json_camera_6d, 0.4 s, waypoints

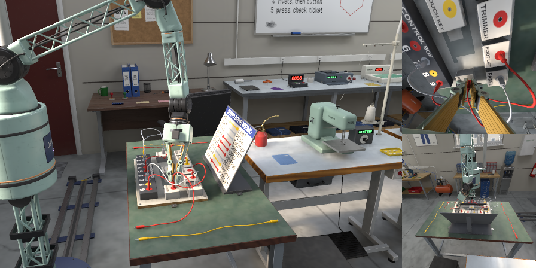R -115 198 1457, -7 98 -17, 99 5 -13, 10. Base. Camera 1556, 0 -94 -34
{"arm": {"position": [-0.115, 0.198, 1.457], "rotation": [0.123, 0.177, 0.976, 0.990, 0.047, -0.133], "gripper": 0.010}, "base": [0.000, 0.000, 0.000]}

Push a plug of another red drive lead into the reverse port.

{"arm": {"position": [-0.115, 0.195, 1.456], "rotation": [0.127, 0.173, 0.977, 0.990, 0.041, -0.136], "gripper": 0.021}, "base": [0.000, 0.000, 0.000]}
